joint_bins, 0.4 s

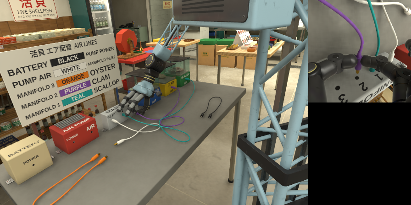R joints 15 89 37 95 -24 19 -107, 566 306 45, -24 52 -82, -48 67 56, 4, tips 0 -16 157, 30 94 176, 0 12 160, -30 94 177. Torso joints 846. Base. Camera -368 440 517, 89 -22 -41, -28 -96 -8

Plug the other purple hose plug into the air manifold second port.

132 134 134 121 128 140 122 0 128 128 128 128 128 128 128 128 128 128 128 128 128 128 128 128
